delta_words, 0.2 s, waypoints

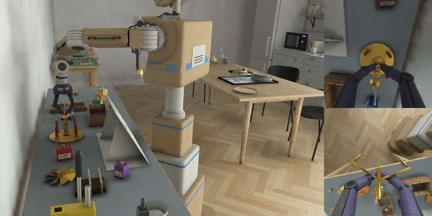R -159 365 2025, 0 100 0, 5 0 -100, 8, tips 0 -10 146, 0 15 146. L -484 493 1415, 0 100 0, -90 0 -44, 8, tips 0 13 146, 0 -12 146. Base. Camera 653, 1 31 95, 100 -3 0

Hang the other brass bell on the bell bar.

R right 0 close 8t500507497i500490496 L down 3 away 1 tipaway 0 close 8t500493497i500512495 B500500500
